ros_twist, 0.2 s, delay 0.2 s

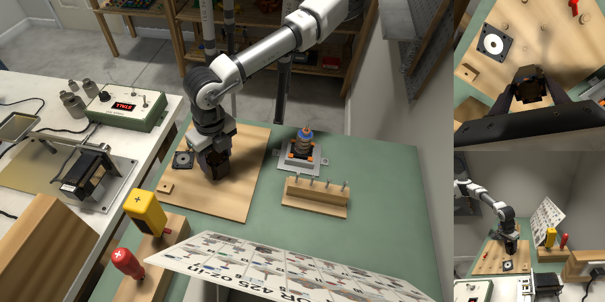R 725 74 64, 0 1 -100, -83 56 0, 65. Base. Camera 1103 255 612, -58 -23 -78, -29 96 -7

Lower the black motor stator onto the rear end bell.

twist: {linear: {x: 0.000, y: 0.000, z: 0.000}, angular: {x: 0.00, y: 0.00, z: 0.00}}
gripper: {position: 0.025}
cmd_vel: {linear: {x: 0.000, y: 0.000}, angular: {z: 0.00}}
